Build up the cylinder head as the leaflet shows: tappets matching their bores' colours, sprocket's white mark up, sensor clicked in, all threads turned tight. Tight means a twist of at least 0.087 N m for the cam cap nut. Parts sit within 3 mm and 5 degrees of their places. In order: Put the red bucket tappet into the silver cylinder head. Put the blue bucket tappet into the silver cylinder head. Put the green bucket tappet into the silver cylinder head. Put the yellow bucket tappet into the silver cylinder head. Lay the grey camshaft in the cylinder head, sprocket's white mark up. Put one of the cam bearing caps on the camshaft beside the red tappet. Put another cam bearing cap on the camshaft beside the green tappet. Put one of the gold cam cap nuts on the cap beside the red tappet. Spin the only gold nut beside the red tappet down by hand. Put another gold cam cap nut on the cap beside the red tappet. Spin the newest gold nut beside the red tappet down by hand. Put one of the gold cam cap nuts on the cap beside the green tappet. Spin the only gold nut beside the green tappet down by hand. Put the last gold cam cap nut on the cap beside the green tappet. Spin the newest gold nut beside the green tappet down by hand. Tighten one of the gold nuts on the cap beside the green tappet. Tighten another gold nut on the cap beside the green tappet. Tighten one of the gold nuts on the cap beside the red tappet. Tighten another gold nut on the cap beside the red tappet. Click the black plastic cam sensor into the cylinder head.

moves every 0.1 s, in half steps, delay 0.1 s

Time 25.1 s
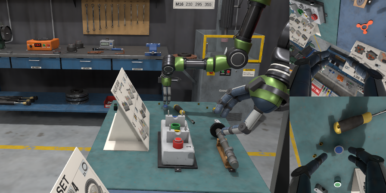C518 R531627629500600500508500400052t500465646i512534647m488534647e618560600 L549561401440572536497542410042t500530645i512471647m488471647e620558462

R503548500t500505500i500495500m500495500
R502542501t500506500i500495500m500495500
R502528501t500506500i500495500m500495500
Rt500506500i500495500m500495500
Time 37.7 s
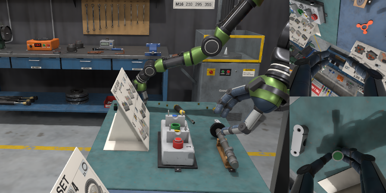C518 R492635630500600500590500457022t500479645i512517646m488518646e587546607 L549561401440572536497542410042t500530645i512471647m488471647e620558462

Rt500515495i500488496m500488496
Rt500514495
R502492501
R502462501
R504426498500498500500
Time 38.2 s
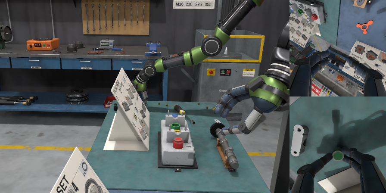C518 R492635630500600500590500457021t500480644i512517646m488518646e587546607 L549561401440572536497542410042t500530645i512471647m488471647e620558462

R508394486500494500500
R514380468500490500500
R523386442500488500500
R532400419500486500500
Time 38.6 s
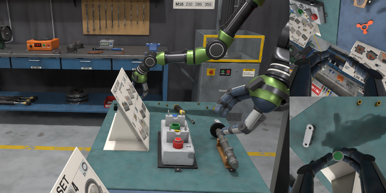C518 R493620628500600500591500460021t500480644i512517646m488518646e594550605 L549561401440572536497542410042t500530645i512471647m488471647e620558462

R539420397500486497500
R544438386500486497500
R546454377498484499500
R548464374498484499500
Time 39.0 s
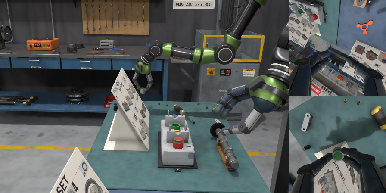C518 R499605612500600501594501467021t500480644i512517646m488518646e602555600 L549561401440572536497542410042t500530645i512471647m488471647e620558462

R549470372498484499500
R549472372498484499500
R549476372498482499500
R549478372500482500500
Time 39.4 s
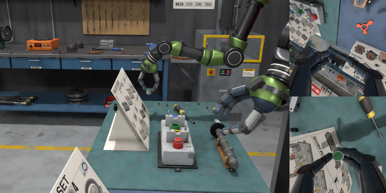C518 R507599590500600500597500476021t500480644i512517646m488518646e610558594 L549561401440572536497542410042t500530645i512471647m488471647e620558462

R549480372500482500500
R549480372498484499500
R549482372498484499500
R549482372498484499500
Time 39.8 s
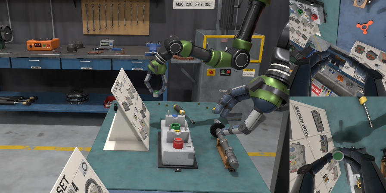C518 R516595567500600501599501487021t500480644i512517646m488518646e615559589 L549561401440572536497542410042t500530645i512471647m488471647e620558462

R549488372498484499500
R549490372498484499500
R549498372498486499500
R550510375498486499500
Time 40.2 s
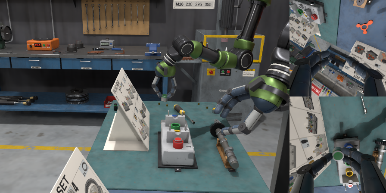C518 R524593545500600501600500497021t500480644i512517646m488518646e616559584 L549561401440572536497542410042t500530645i512471647m488471647e620558462

R545534389500488500500
R537556410499490502500
R524570443499492502500
R512570474
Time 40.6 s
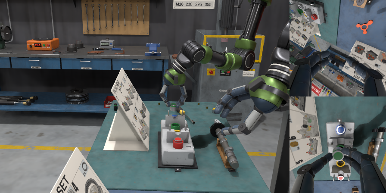C518 R532598524500600501600500504021t500480644i512517646m488518646e616558578 L549561401440572536497542410042t500530645i512471647m488471647e620558462

R505548494
R503524502
hold
hold
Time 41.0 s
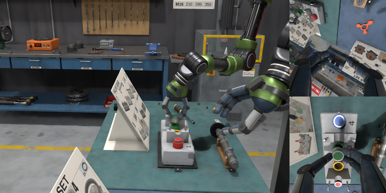C518 R533608521500600501600500506021t500480644i512517646m488518646e617558578 L548561401440572536497542410042t500530645i512471647m488471647e620558462

hold
R502498501
R502502501
R503506502
R503510502
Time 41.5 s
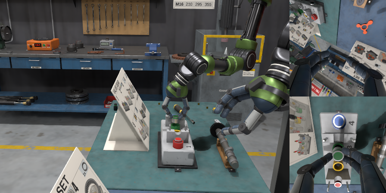C518 R534608521500600500600500506021t500480644i512517646m488518646e617558578 L549561401440572536497542410042t500530645i512471647m488471647e620558462

R505512504
R503512502
R503512502t500513496m500487495
R502512501
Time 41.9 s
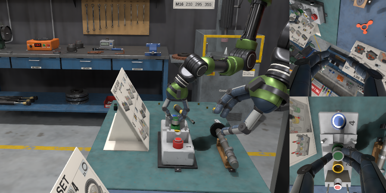C518 R534610521500600500600500506021t500480644i512517646m488518646e617558578 L549561401440572536497542410042t500530645i512471647m488471647e620558462

R502512501
R503512502
R503512502
R502516501
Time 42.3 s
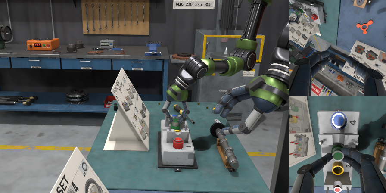C518 R534612521500600500600500506021t500480644i512517646m488518646e618558578 L549561401440572536497542410042t500530645i512471647m488471647e620558462

R500514500
hold
hold
hold
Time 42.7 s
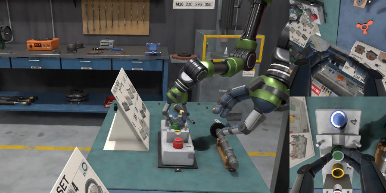C518 R534615521500600500600500506021t500480645i512517646m488517646e618558578 L548561401440572536497542410042t500530645i512471647m488471647e620558462

hold
hold
Rt500507498i500494498m500494498
Rt500499500i500499500m500499500
Rt500498500i500502500m500502500
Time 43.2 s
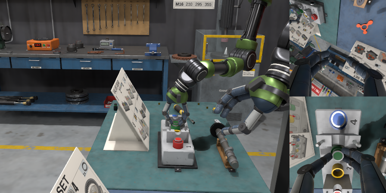C518 R534615521500600500600500506021t500479645i512517646m488517646e617558578 L549561401440572536497542410042t500530645i512471647m488471647e620558462

Rt500497500i500503500m500503500
Rt500497500i500504500m500504500
Rt500492500i500511500m500511500
Rt500488500i500518500m500518500
